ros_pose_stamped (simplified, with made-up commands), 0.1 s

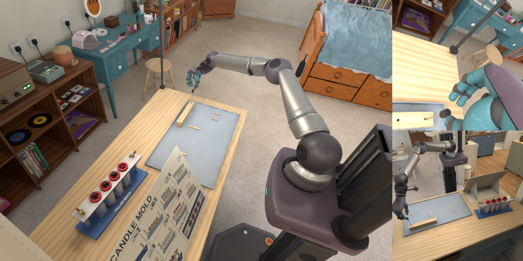R 626 -510 168, 0 0 -100, 88 -47 0, 20, tips 14 29 124, 24 65 125, 7 64 125, -10 40 66, -22 39 59. Base. Camera 279 539 891, 20 -69 -70, -93 -35 8
pose: {position: {x: 0.6255, y: -0.5096, z: 0.1677}, orientation: {x: 0.858, y: 0.513, z: 0.000, w: 0.000}}
gripper: {position: 0.0202}
thumb: {thumb_x: 0.0144, thumb_y: 0.0294, thumb_z: 0.1241}
index: {index_x: 0.0238, index_y: 0.0647, index_z: 0.1253}
middle: {middle_x: 0.0067, middle_y: 0.0644, middle_z: 0.1253}
ring: {ring_x: -0.0096, ring_y: 0.0403, ring_z: 0.0656}
little: {little_x: -0.0217, little_y: 0.0391, little_z: 0.0594}
base: {forward: 0.0000, left: 0.0000, turn_left: 0.000}

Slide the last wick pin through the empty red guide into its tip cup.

pose: {position: {x: 0.6242, y: -0.5105, z: 0.1421}, orientation: {x: 0.858, y: 0.513, z: 0.000, w: 0.001}}
gripper: {position: 0.0200}
thumb: {thumb_x: 0.0144, thumb_y: 0.0289, thumb_z: 0.1240}
middle: {middle_x: 0.0067, middle_y: 0.0647, middle_z: 0.1253}
ring: {ring_x: -0.0096, ring_y: 0.0403, ring_z: 0.0657}
little: {little_x: -0.0215, little_y: 0.0391, little_z: 0.0595}
base: {forward: 0.0000, left: 0.0001, turn_left: 0.000}
